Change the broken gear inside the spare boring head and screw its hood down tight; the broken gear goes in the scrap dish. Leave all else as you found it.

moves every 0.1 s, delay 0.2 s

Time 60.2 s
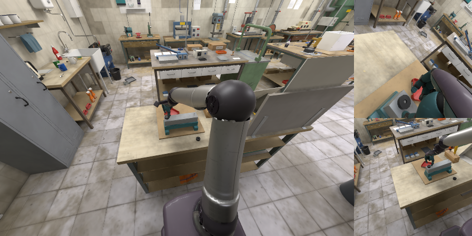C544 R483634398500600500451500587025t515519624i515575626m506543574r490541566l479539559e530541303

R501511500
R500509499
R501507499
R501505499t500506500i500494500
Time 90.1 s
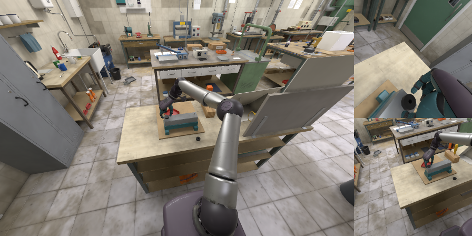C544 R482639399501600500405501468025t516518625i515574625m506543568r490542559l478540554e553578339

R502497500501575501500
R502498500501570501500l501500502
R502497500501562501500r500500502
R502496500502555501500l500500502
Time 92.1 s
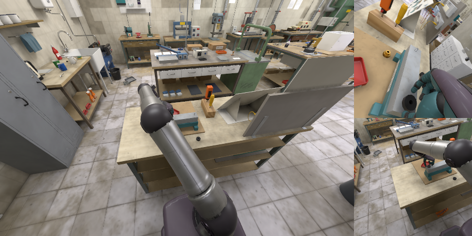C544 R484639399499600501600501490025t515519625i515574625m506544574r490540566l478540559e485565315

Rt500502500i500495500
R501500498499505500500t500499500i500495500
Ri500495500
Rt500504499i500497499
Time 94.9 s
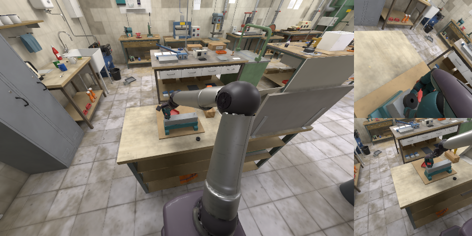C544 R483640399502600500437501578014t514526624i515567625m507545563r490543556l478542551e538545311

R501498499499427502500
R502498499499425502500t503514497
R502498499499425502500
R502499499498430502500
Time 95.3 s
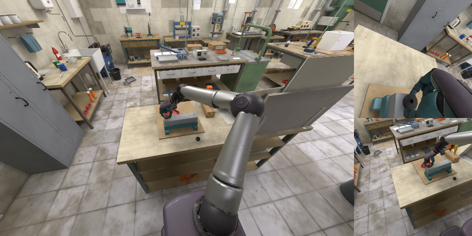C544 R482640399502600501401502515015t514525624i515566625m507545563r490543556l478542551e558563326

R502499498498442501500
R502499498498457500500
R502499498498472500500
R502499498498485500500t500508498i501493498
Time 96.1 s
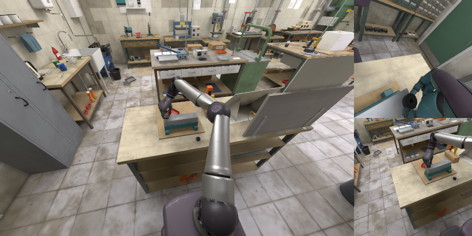C544 R483640398499600500428500431016t516524625i515567625m507545563r490543556l478542551e545586344

R501494499500550500500i500506500m500499506l500498503e541468472
R501494499500564500500t500497500m500498507r500498506l501498506
R501495499500572501500m500499507r500499504l500499504
R501495499500575501500t500501500m500500505l500500502
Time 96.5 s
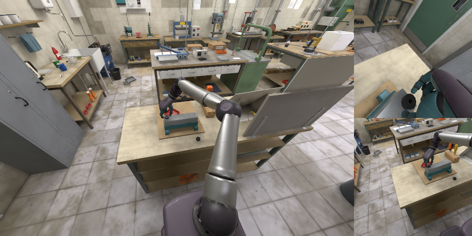C544 R483639399501600500407501463025t516519625i515573625m507544567r490542558l478540553e553580340

R501497499500576501500m500501504r500500502l500500502
R502497500500573501500
R502498500501565501500t499500500r500500502
R502497500502558501500r500500502l501500501
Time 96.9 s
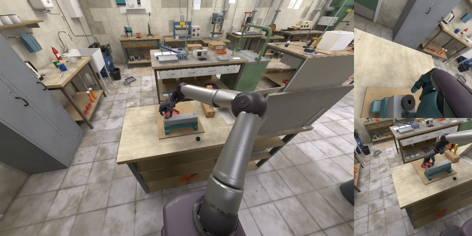C544 R482637399501600499410502543025t516519625i515574625m507543573r490541562l478540557e557560324

R502496500502553500500r500500502l501500501
R502495500502550500500
R502495500502549500500r500499501l500499501
R502495500502549500500r500499501
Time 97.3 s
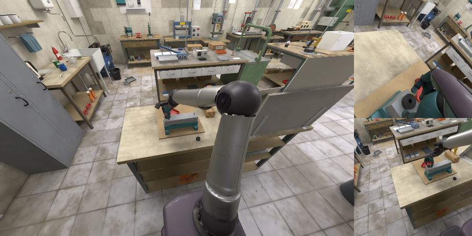C544 R483638399501600498454502589025t515519625i515574625m507544574r490541565l479540559e538544309

R501496500501553500500
R501497501501558499500e441509491
R501498501501565499500
R502499501502571498500
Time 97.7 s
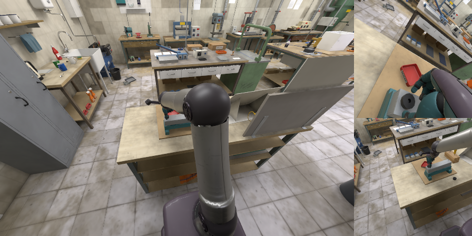C544 R483637399499600498508502600025t515519625i515574625m507544574r490540566l478539560e516541301

R502500499501574498500
R501501498501575498500
R500502498500576498500
R499503497500575499500
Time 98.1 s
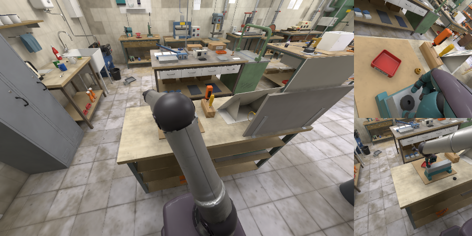C544 R484638400499600500576501566025t515519625i515574625m507544574r490540566l478539560e499548303

R499504497499566499500
R500505497499553499500t500504500i500497500
R500504497499536500500t500506500i500496500
R501502497499523500500i500496500
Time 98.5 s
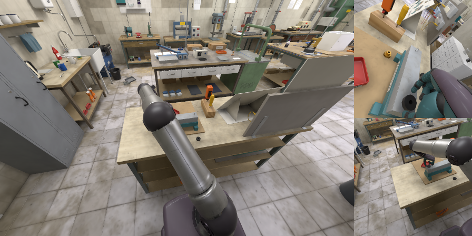C544 R484639399499600501600501492025t515519625i515574625m507544574r490540566l478539560e487564316

R501500498499512500500t500505500i500496500
Rt500500499i500496500
Ri500496500
Ri500496500
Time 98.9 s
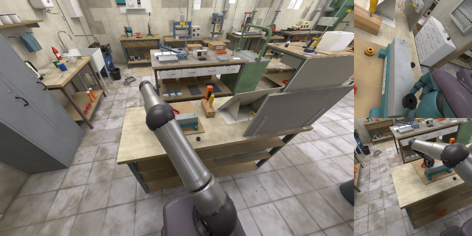C544 R484640399500600500594500466017t515525625i515569625m507544574r490540566l478539560e486572323

Rt500499500i500496500
Ri500498500
Rt500504500i500496499
R501499499500497500500t501510498i501491497m500500497r500500498l501501498
R501500499500491500500t501514497i502487496r500500497
R501499499500481500500m500500497l501501497
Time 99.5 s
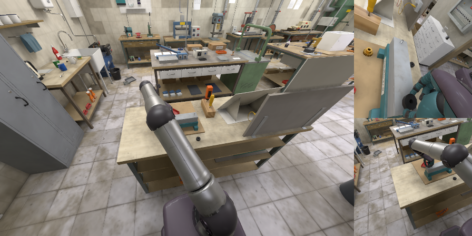C544 R484640399500600500594500465017t515523624i515566625m507544574r490540566l478539560e487573324

R501499499500468500500t501513497i502487496m500500497r500500497e503473477
R501499500501451500500m500500497r500500497l500500498
R501499500501438501500m500500497r500500497l500500498
R501499500501429500500m500500497r500500497l500500498
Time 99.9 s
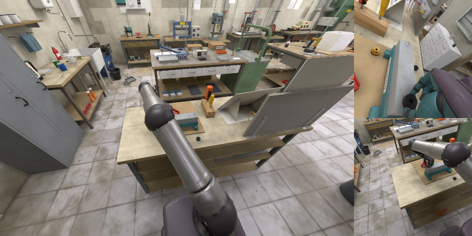C544 R484640399500600500598500482014t515525624i515565625m507544570r490540563l479540557e486569320

R501499500500426500500
R500499499501425500500t501514497m500500497r500501497l500501498
R500499499501426500500
R500499498501429500500t500514497i502488497m500500497l500501498
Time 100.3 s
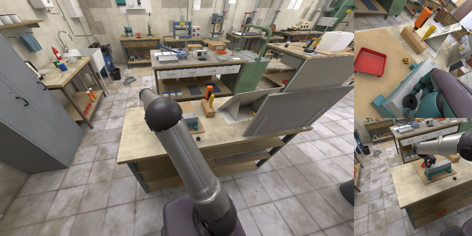C544 R484640399499600500585501552014t515525624i515564625m507544567r490540559l479540554e493553307

R500499498501434500500
R500499498501441501500t499513497m500501498r500501499l500501498
R501499499501447501500
R501500499501452501500
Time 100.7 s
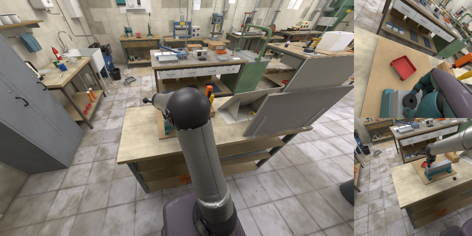C544 R483640399500600499522501598014t516526624i515565625m507544563r490541557l478541552e509543301

R501500499501453501500t500511497r499501499
R501500499500453501500e578520533
R501499499500452502500
R501499499499447502500
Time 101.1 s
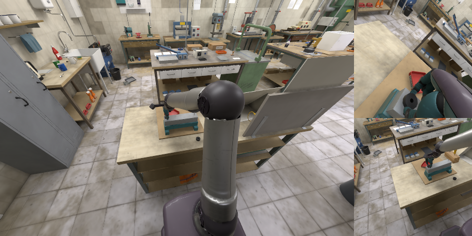C544 R483640399501600500465501594014t515527624i515566625m507545562r490542556l478542551e528542306

R501498499499439502500i503485496r500501500
R501498500499432502500
R502498500499427502500
R503498499498426502500
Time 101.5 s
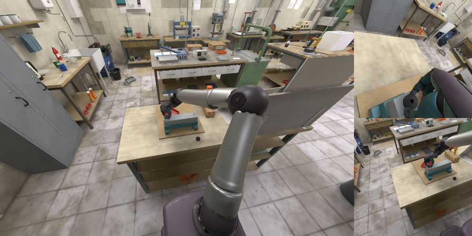C544 R482640399502600501419502559014t514526624i515565625m507545562r490542556l478542551e552553318

R503499499498425502500
R503500498498431501500
R502501498498443501500
R502500498498459500500
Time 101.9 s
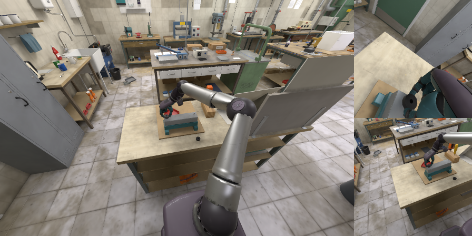C544 R482639399501600502402501481014t514525624i516564625m507545562r490543556l478542551e559575335

R502500499498473500500t502513497i501487496
R502500499498485500500
R502500499
hold
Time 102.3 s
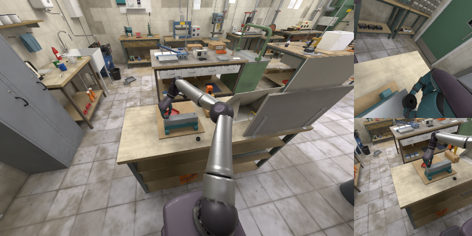C544 R483639398499600501426500433015t514525624i516564625m507545562r490543556l478542551e547586344

hold
hold
R501498499
R501496499
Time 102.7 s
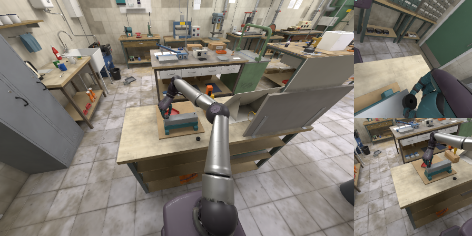C544 R483639398499600500430499429015t515525624i515565625m507545562r490543556l478542551e545587345

R501494499
R501492499
R501492499
R501492499
R501493499
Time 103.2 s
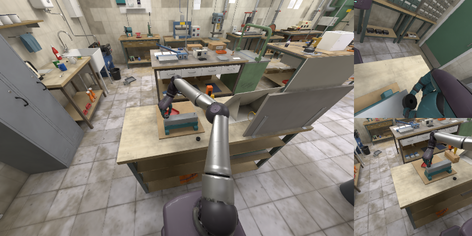C544 R483638398500600500430499429015t515525624i515565625m507545562r490543556l478542551e544587345

hold
hold
hold
hold
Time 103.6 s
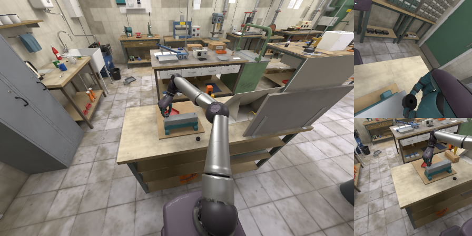C544 R483636399499600500430499429015t515525624i515564625m507545562r490543556l478542551e544586345

R502496494501501500500
R503493488501502500500
R506495476500505500500
R508501465500509500500e540479481
R510514454500514500500e551477473
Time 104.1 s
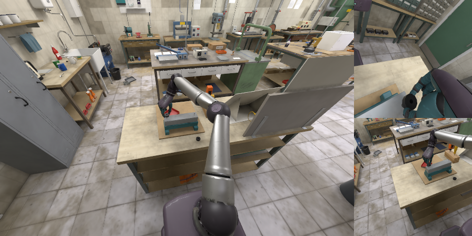C544 R483635397500600500429500429015t515525624i515564625m507545562r490543556l478542551e546585344

R510525448500518500500
R510538448500522500500
R509546452500524501500
R508553460499524501500
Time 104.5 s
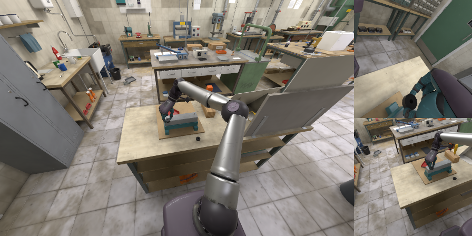C544 R486638385500600500421501439015t515525624i515564625m507545562r490543556l478542551e560577336

R506554469499522501500
R504550479500518501500
R503543486500514501500
R502535492500510500500
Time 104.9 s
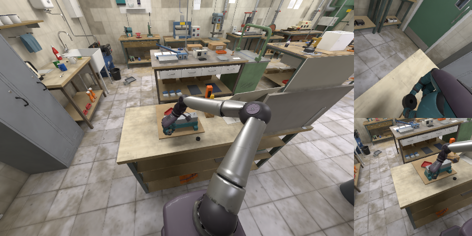C544 R488654372500600500408500462015t515525624i515564625m507545562r490543556l478542551e571573328

R501527495500507500500
R501521498501505500500
R500516498
R500512499501502500500
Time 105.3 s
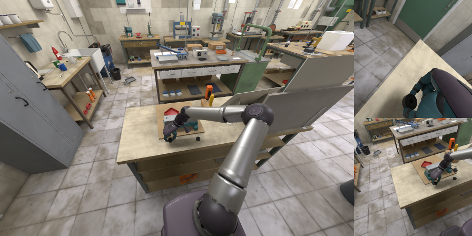C544 R488667368500600499403500475015t515525624i515564625m507545562r490543556l478542551e574575328

R500509499
R500507499500501500500
R501506499
hold
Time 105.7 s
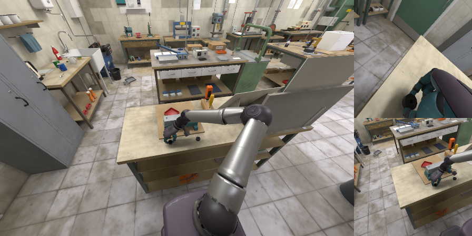C544 R488672368500600500403500477015t515525624i515564625m507545562r490543556l478542551e574577329

R500502499
R500500499
hold
hold
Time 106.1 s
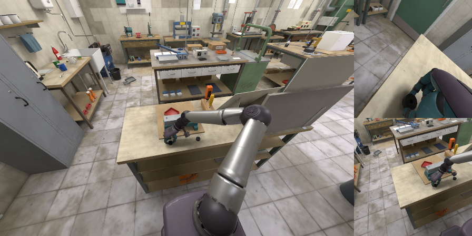C544 R488673368500600500402500478015t515525624i515564625m507545562r490543556l478542551e574578329

R500499499t501507499i501494499
R500498499t500499500i500499500
Rt500498500i500502500
R500498499t500496500i500504500
Rt500493500i500509500m500499503r500499502l500499501
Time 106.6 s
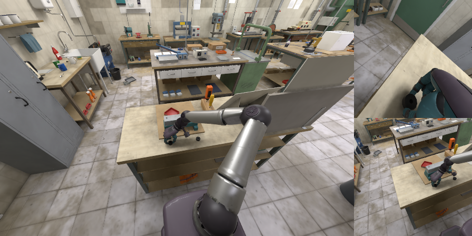C544 R488673368500600500402500478016t515524624i515565626m507545562r490543556l478542551e574578329

Rt500494500i500509500m500498507r500500504l501497503
Rt500498500i500506500m500498507r500499504l500499504
Rm499499507r500498506l500499503
R500495499t500491500i499511500m499501505r500498505l501500506
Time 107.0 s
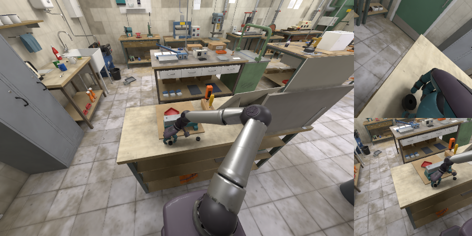C544 R488673368500600500402500478026t515517624i515574625m507543567r490542559l478540553e574577329

R500488499500501500500t500488500i499513500r500499504
R501477500500506500500m500501502
R502465501500514500500i500504500r500500502
R504454504500525500500m500500501
